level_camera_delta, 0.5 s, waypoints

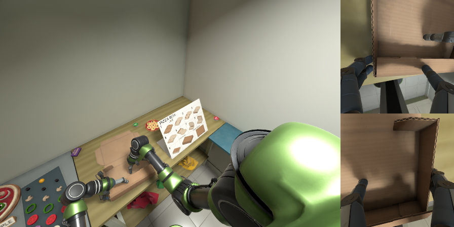R -199 812 397, 12 99 10, 83 -16 54, 126, tips 0 -74 145, 12 74 147, -12 73 147. L -303 780 246, 15 97 19, 82 -23 52, 104, tips 0 63 145, 12 -57 146, -12 -59 147. Base. Head -33 41. Camera 1700, 0 66 75, 100 0 0

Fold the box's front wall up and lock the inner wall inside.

R502517508504499491491t500516506i500499501m500500501 L497527504465495517489t500499501i500499501m500499500 B500500500
